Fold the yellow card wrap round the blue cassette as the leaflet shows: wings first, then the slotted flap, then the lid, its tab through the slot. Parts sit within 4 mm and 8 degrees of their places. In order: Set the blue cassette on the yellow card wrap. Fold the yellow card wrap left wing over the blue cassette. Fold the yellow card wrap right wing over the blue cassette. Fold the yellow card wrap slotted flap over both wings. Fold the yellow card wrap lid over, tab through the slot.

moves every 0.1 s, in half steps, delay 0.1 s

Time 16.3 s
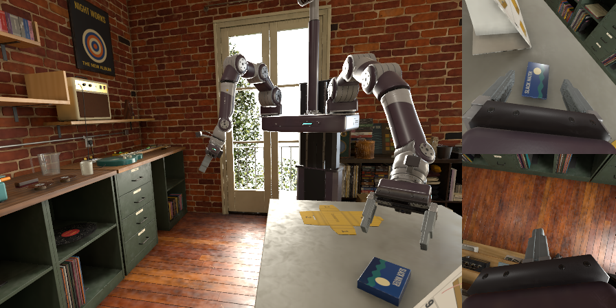C509 R464559508450586493485500599000e507442527 L580566364444564447431500573094e617474438

L493520495
L489530493
L485536492
L483540489
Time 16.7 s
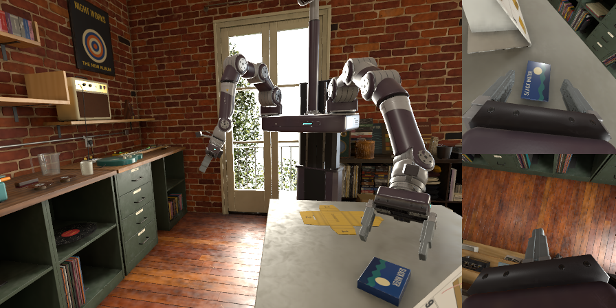C509 R464559508450586493485500599000e507442527 L578573362444564448431500573094e615482438

L483538486
L483534486
L483530486
L485522489
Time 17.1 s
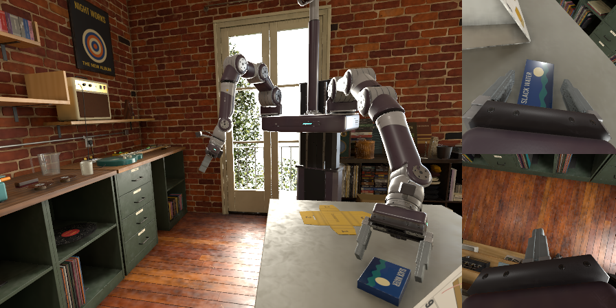C509 R464559508450586493485500599000e507442527 L574581358444565448431500573094e613494438

L489516493
hold
hold
L501496502
